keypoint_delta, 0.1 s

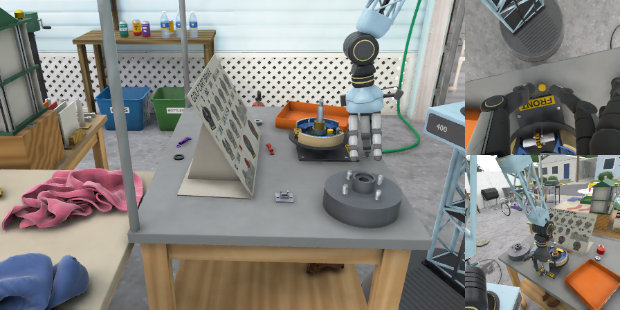R 392 509 1109, 18 98 -6, -31 0 -95, 26, tips 0 -26 176, 30 124 157, 0 23 178, -30 125 157. Base. Camera 555, 0 44 90, 100 1 0

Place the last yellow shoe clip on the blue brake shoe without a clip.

R500512500498500496501500504t500500500i500500500m500500500r500501500
